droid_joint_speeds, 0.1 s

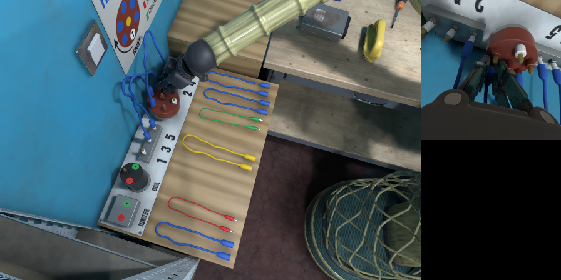R joints 117 26 38 75 -83 -39 56, 1033 -263 134, 55 -7 -83, 13 99 0, 17. Torso joints 583. Camera 827 220 953, 4 -36 -93, -99 -15 2

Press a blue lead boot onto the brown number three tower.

[0.05, 0.01, 0.02, 0.03, 0.01, -0.05, -0.01, 1.00, 0.004]
